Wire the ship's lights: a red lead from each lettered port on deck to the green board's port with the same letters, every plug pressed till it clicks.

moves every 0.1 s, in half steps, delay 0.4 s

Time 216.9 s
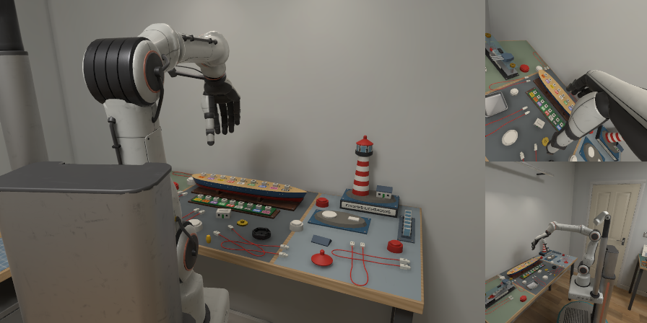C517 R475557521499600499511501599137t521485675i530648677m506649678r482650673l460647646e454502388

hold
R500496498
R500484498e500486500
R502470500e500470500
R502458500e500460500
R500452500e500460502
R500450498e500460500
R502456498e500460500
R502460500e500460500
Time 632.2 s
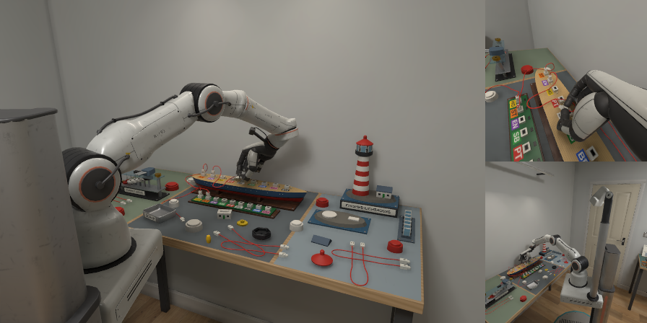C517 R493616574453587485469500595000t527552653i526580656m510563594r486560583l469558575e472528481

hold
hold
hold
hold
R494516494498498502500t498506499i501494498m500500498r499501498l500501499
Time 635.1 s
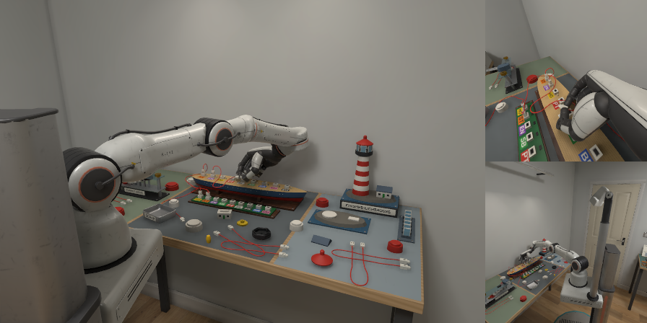C517 R493616574438576480469500595000t528553652i526580657m509562595r486559584l469557576e476550483

Rt499506498m500501497r500501498l500501498
Ri501494497m500501497r500501497
Rm500501497l501501498
Rt500508497i501493497m500500499
Ri501492497m500499502r500500502l501499501
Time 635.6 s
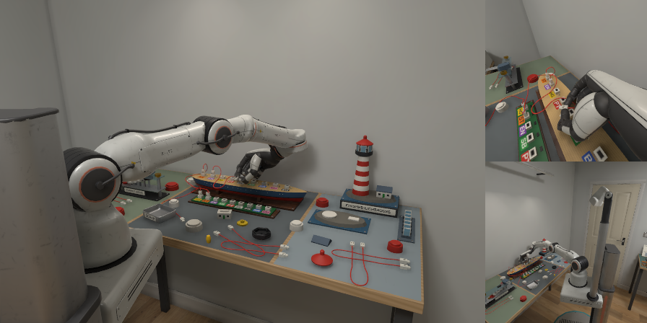C517 R491618574437575480469500595000t525552654i526580657m509563594r486560583l469558576e476549484

Rt500509496i501492496m500499504r500499503l501499503
Ri502491496m500499504r500499504l501499504
Rt500510496m500500503
Ri502490495m500500502
R498500496t500511496
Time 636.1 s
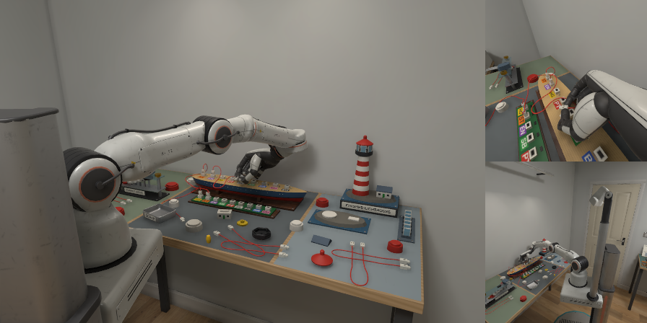C517 R491618574437575480469500595000t525552654i526580656m509563592r486560582l470558574e476549484

R498498496
R498492496t501512495i502488494
R498484498
R498472498t501513494i502487494m500500499r499500499l500500499
R496460496t501512494i502488494m500501497r499501497l500501497
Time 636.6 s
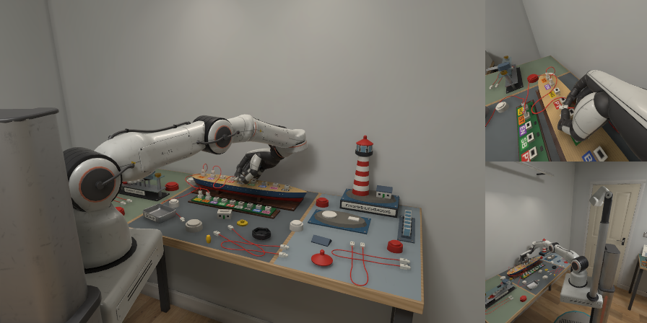C517 R491618574437575479469500595000t525553654i526580656m509562596r486559586l470557578e476548484

R494450494504498498500m500500496r500501496
R487440489516494497500m500501496r500501496l500501497
R483434481530488494500m500501497r500501497l500501498
R478440476541484489500t502513494i503487493m500501498l500501498
R474452474549482486500t502516492i503485491
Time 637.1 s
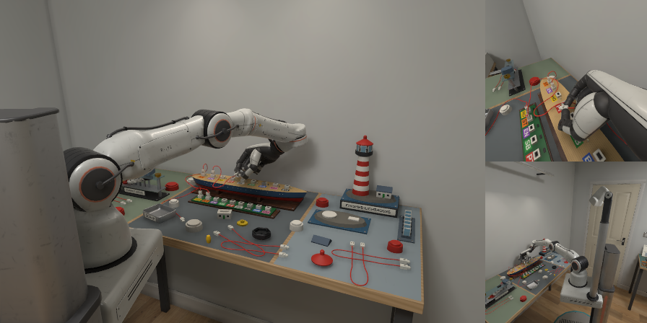C517 R491611574438575480469500595000t524553654i526580656m509563594r486560583l469558576e475544483

R474466474551484484500t502517492i503484491
R476476474551488480500t502517491i503483491
R476486472548490476500t503518491m500500501l501499501
R474494472546490472500i504483490r500500501
R474500474544490471500t503519490i504482490m500500502
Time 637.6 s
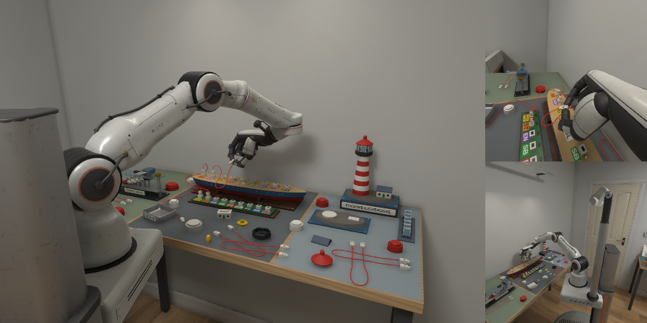C517 R486597570448585501455471585000t524553654i526580656m509564590r486561580l469559573e471518476

R474506474542490467500m500500501l501500501
R474512474539492463500m500500499l501500500
R472518474535492461500t502516492i503485492m500501497r499501498l500501498
R472524474531490461500t502512495i502489495r499501497
R472534474531490457500
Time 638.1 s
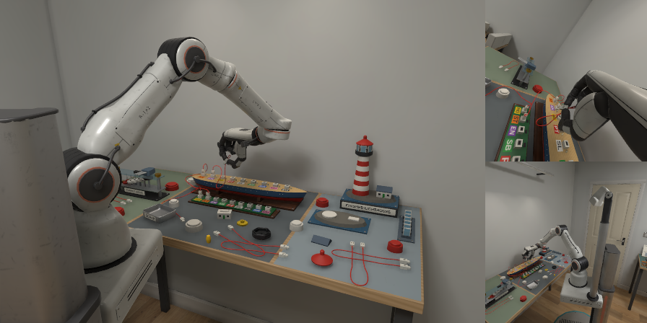C517 R481595565470588537438452562000t524553654i526579656m509563591r486560581l469559573e463498465

R474544474527490456500r500500499
R474556476523488456500
R476566480513488467500t502513493i503487493
R481572483504490480500t502516492i503485492l501500501
R491558491t502519491i503482490
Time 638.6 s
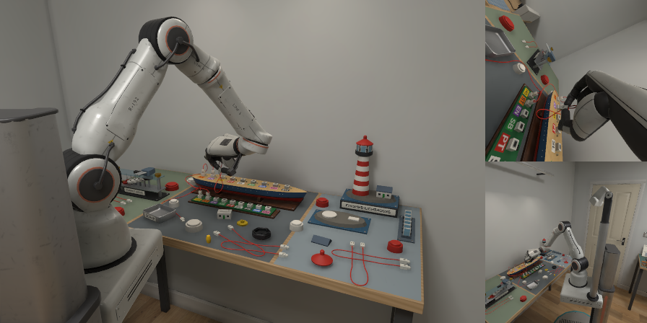C517 R475602560499578563417464543000t524553655i526580657m509564589r485561579l468560572e455488458

R496544494496498500500t503521489i503480488
R498520498t504523487i502478486
Rt504520489i498482489r500501499l500500499
R500498498t504516492i500486492m500500499
Rt504512494i502490495
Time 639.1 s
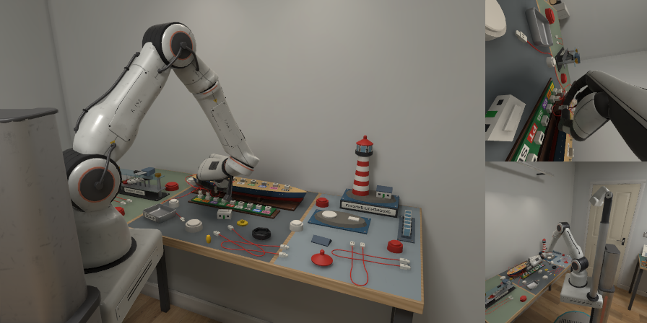C517 R471619556510571570408479534000t524553655i532579657m509564589r486561579l469560572e456490461

Rl501500500
Rm500500501l501500501
Rt502512494r500500501
R498500500502504498500
R498502500502510498500
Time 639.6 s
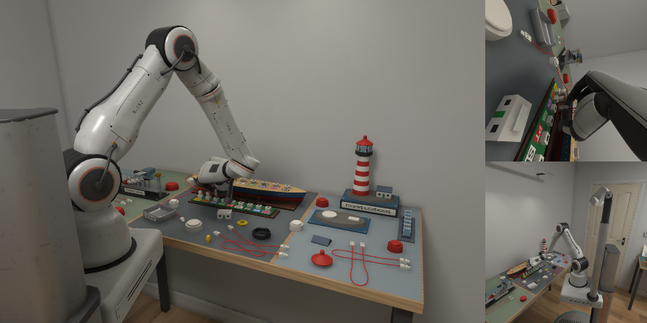C517 R471621556509572569408479534000t524553655i526580657m509564588r486562578l468560571e457492463

R498504498502514498500
R498506498502512498500
R498504498502510498500t502513494i501488494
R500504498500508498500t502512494i501489494
R500504498
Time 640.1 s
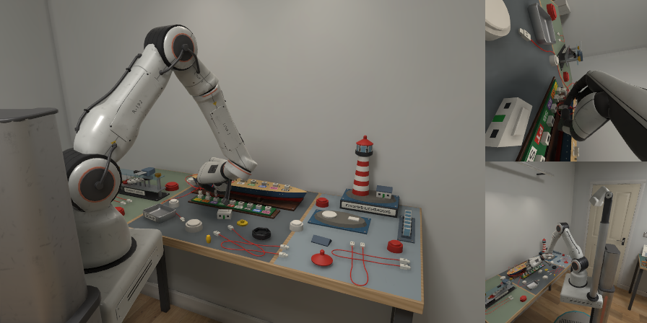C517 R471621556513572569410480538000t525553654i527580657m509564589r486562579l468560572e457491463

R498504500500502500500
R498502498
R500502494
R500502498
R498502502t502513494i503487493
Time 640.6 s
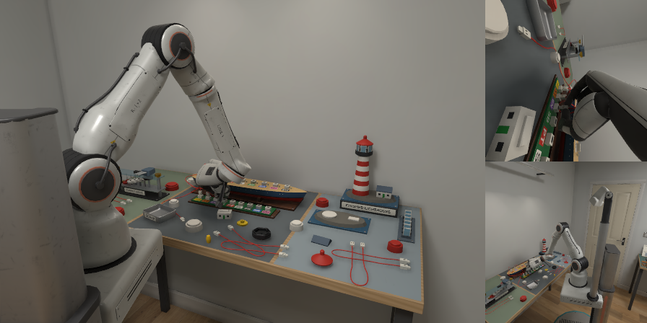C517 R471623556519571568413481545000t524553654i526580657m509564589r486562579l468560572e455490463

Rt502516493i503485492
R500502498t502519491i503482490
Rt503521489i503480488
Rt504523487i503478486
Rt505526485i501476484
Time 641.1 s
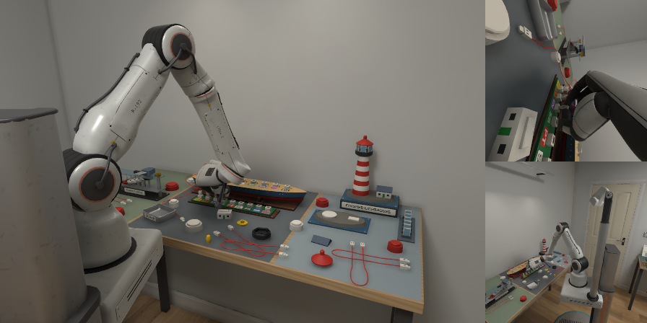C517 R471624556519571568413481545000t524553654i527580656m509564589r486562579l468560572e455491463

Ri503476485
hold
hold
hold
hold
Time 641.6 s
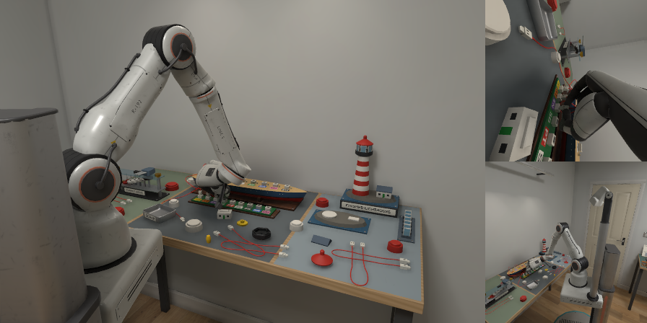C517 R471624556519571568413480545000t522553654i526579656m509564589r486562579l468560572e456491463

R498502500500500502500
R498504500
R500506498
R500506498
R498508498
R498510498
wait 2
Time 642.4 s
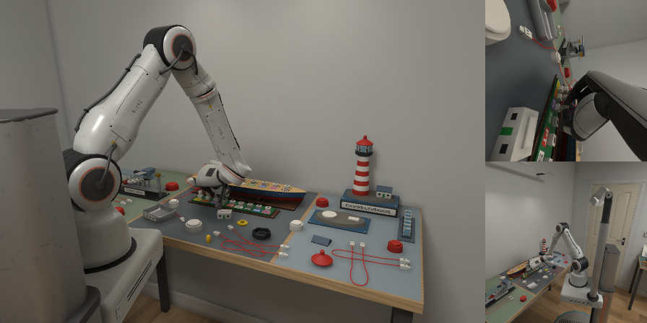C517 R471624556518571568413480545000t522553654i526579656m509564589r486562579l468560572e456491463

R500510498
R500512498500500500500
R500514498
R500516498
hold
R498518500
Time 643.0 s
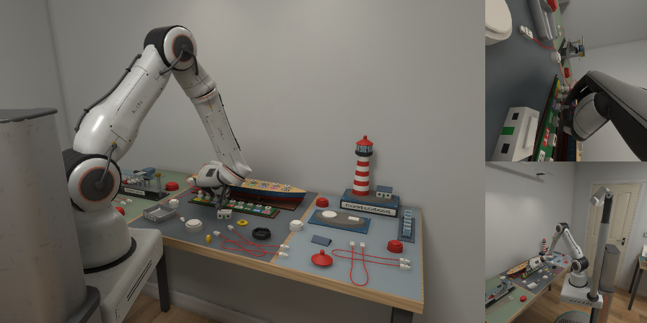C517 R471624556518571568413479545000t522554654i526579656m509564589r486562579l468560572e456492463

hold
hold
R500518498500500500500
R500518498502500502500
R498518500502500504500
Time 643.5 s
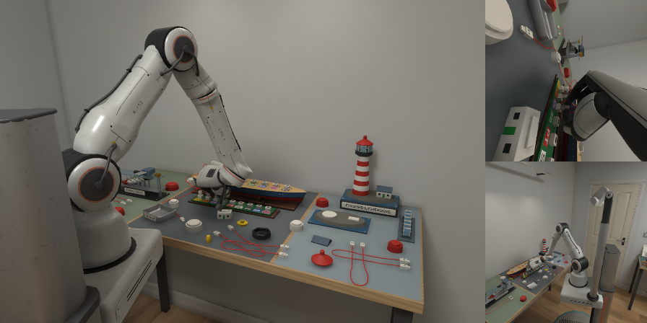C517 R471624556518571568413478545000t522554654i526579656m509564589r486562579l468560572e457492464

R498518500502500504500
R498518500502500504500
hold
R498516500500500502500
hold
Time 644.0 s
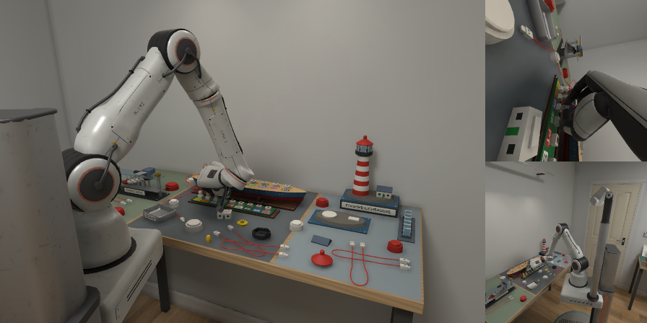C517 R471625556515570570414475544000t522554654i526580656m509564589r486562579l468560572e458493464

hold
R496516500500500498500
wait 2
R496516500500500502500
hold
R496518500502500504500
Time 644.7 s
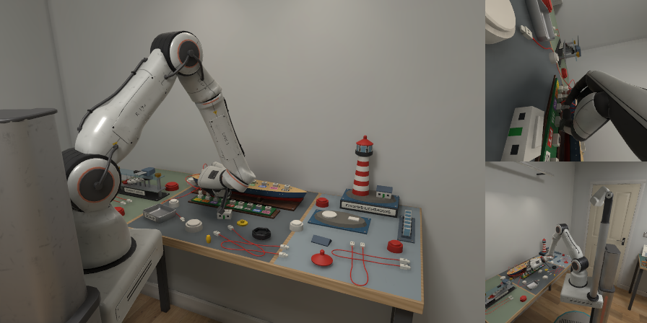C517 R472625556514570570415472544000t522554653i526580656m509564589r486562579l468560572e460495465

R494518500
R494518500502500504500
hold
R492518503
hold
hold
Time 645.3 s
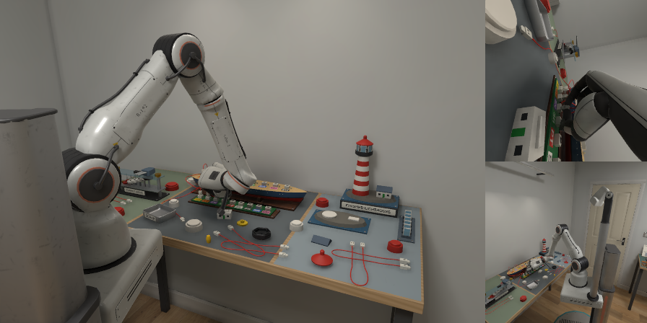C517 R472625556512569571415469544000t521554653i526580656m509564589r486562579l468560572e461496465

R496510500t507522489i505478487m500499502r500499501l501499501
R498502500t505511495i502489494m500498507r499500504l502497504
R498502500t504498500i500502499m500498512r500495508l501498507
Rt503494501i499507501m500499512r500498507l501498507
Rt503494501i499507501l500499504
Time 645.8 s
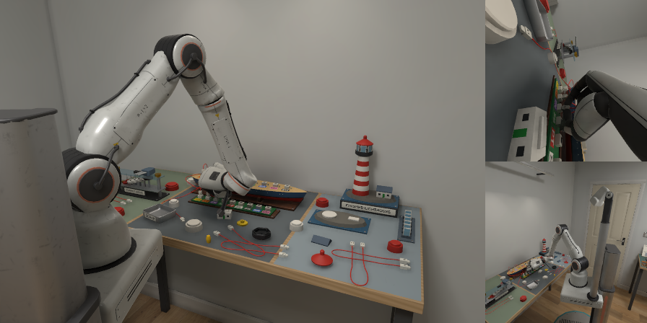C517 R472625556511569572416468544000t521554653i526580656m509564589r486562579l468560572e461496465

R496500498t502494501i499506501r500500503l500500502
R496492498497500488500t502495502i499504501m499500503r500500503l500500502
R494484498494500476500t502496502r500500503l501500502
R492478499494500470500t501499501r500500503l501500502
R494478496494500472500t499501499i500499500l501500502
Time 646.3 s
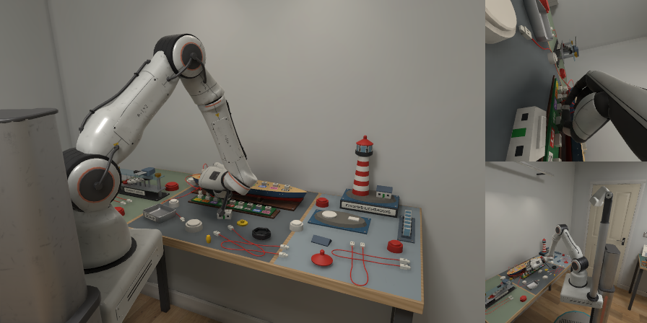C517 R472625556511569572416468544002t523550654i525585656m509562603r486558588l469556580e461496465

R496484496495500482500t499502499i500498500r500499502
Rl500499501
hold
hold
R504500500t500502500i501496499
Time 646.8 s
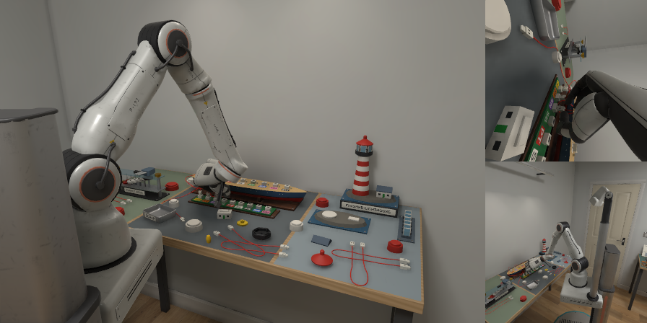C517 R471621556524569568411487545009t525545655i525588657m509562606r486558592l470556583e452488461

R508500499t500504500i501494499
hold
Rt500503500i500495500
R498500498t500503500i500495500
Rt500503500i500495500
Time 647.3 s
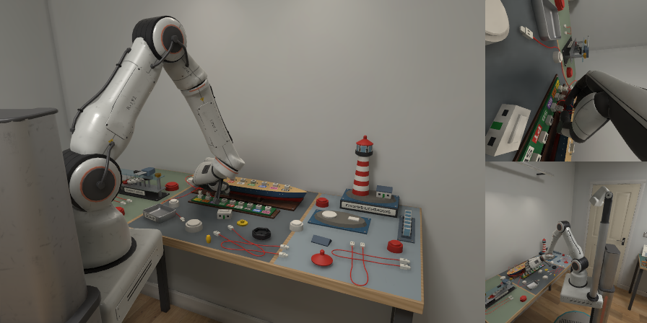C517 R471621556526569567411490545006t524547654i525587657m508562605r486557594l469555584e451487461

R498502498t500504500i501495500
R498504498t500504500i502495500
R496504498t500502499i501496498l501500500
R494506498t502510495i502489494m500500497r500500497l501501498
R496508498t503518491i503483490m501499495r500500496l501501496
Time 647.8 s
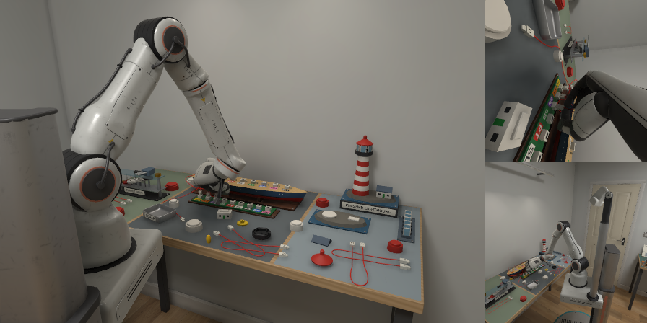C517 R472621555526569567411490545000t524552655i526579657m508561605r486557594l469555584e452487461

R498508498t504521489i503481489r500500496
R500510498m500500495r500500496l501501496
Rm500500495r500500496l501501497
R498512498m500500496r500501496l501501497
Rm500500496r500501496l500501497
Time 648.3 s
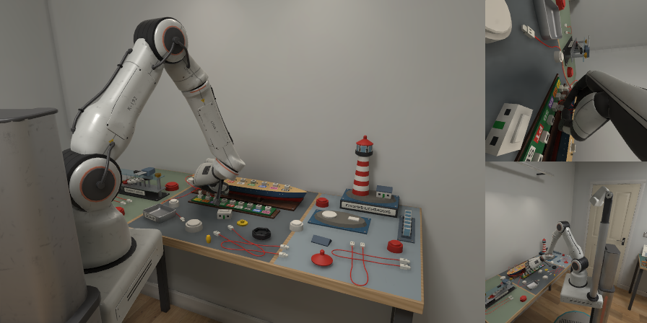C517 R471622556526569567411490545000t523552655i526577657m509561602r486557591l470556582e452487461

Rm500500496r500501496l500501497
Rm500500496r499501496l500501497
Rm500501497l500501497
R496510498m500501497r499502498
R494512498
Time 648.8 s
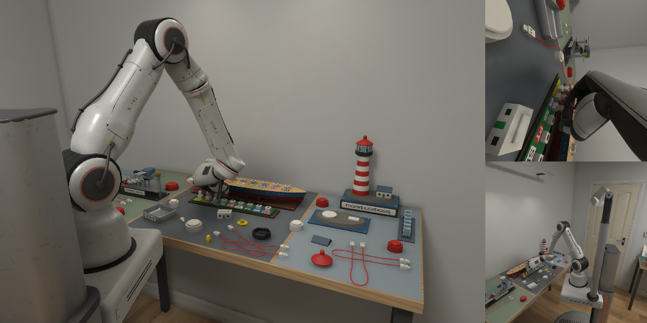C517 R471622556526569568411490545000t523553656i526577657m509561595r486558585l470558577e452488461

R494514498m500502498r500502498l500500499
R496518498500500500500
R496518498
R498516496
R498516496
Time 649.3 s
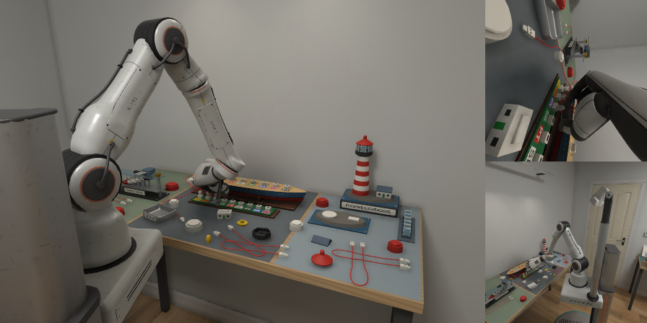C517 R471622556526569567411490545000t522553655i526577657m509562590r486560580l469559573e452488461

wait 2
R498508496t505518491i503483490m500500502r500500501l500500501
R498502498t504509495i502492494m500499507r500498506l501500504
R498502496t502499498i499503498m500499508r500497512l501497509
R498504496t501496499i497507499m499498512r500499508l501497510
R498496494t502495500i498508500m499499510r500500503
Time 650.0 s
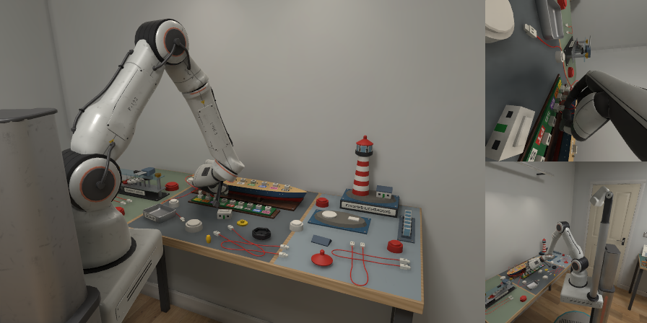C517 R471623556526569568411490545000t521553655i526578657m509564589r486561579l469559572e452488462

R497488492t501495501i498507501r500500503l501499504
R495474490502500498500t500498500r500499504
R493458488504500496500i499500500m500500501r500500503
R490440481506502494500t500501500i500498500r500499502
R488426471506500496500
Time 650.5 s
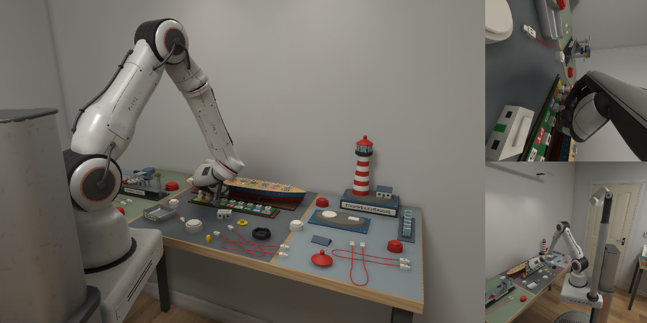C517 R471622556526569567411490545002t524550654i526583656m509561603r486558590l469556583e452488462

R477428458502490500500
R464442447494478502500
R457476443481464508500
R457512443467456511500
R460532451458452507500
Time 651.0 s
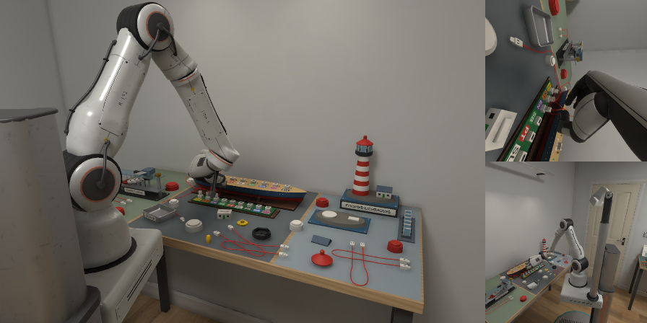C517 R469609551529566570411492545004t525548655i525586657m509562605r486557594l470555585e444479452

R460536455454452502500
R463538459453454494500
R465538463453454490500
R465540467455454485500
R467542468457456483500
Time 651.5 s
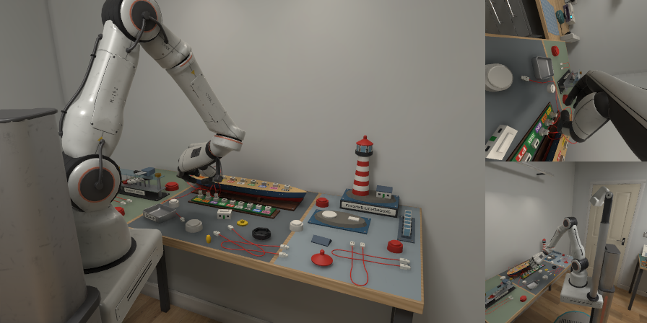C517 R456606536503580560401492515004t525548655i525585657m509562605r486557594l470555585e441477447

R470544472461462483500
R474542476467470485500
R481538481477480492500
R487534487486488497500
R493518492492496499500i501499500
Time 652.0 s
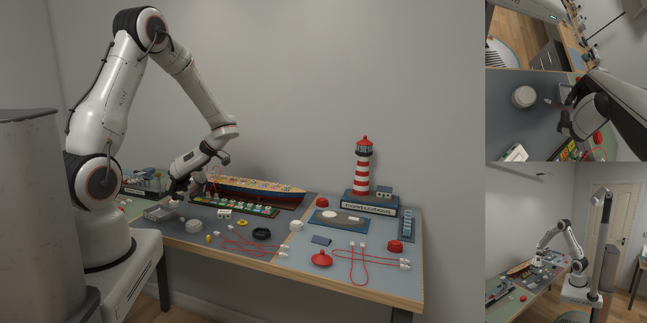C517 R446617525493597522404499473004t525548655i525585657m509562605r486557594l470555585e441482461

hold
R500498498
Ri499500500
R500502498
R502512498500498500500
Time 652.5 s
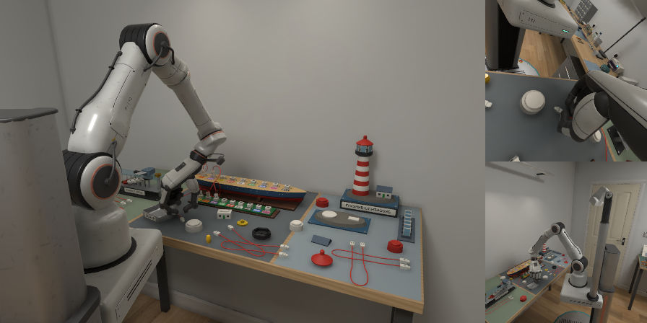C517 R442627519499600501410499457004t525548655i526585657m509562605r486557594l470555585e439489472

R504524498
R504526498
R504522496
R502514496
R500510496
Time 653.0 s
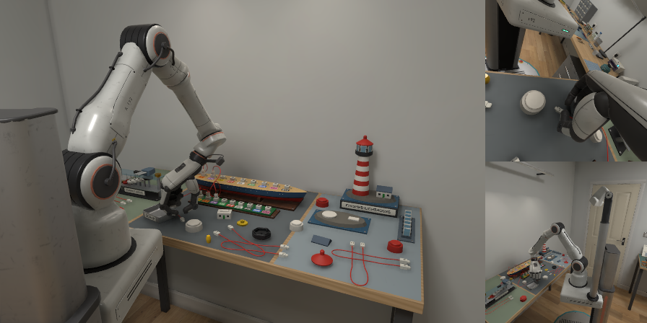C517 R442628519499600501410499457004t525549655i525585657m509562605r486557594l470555585e440490472

hold
hold
Rt500502500i500498501
Rt499505500i500496501
hold
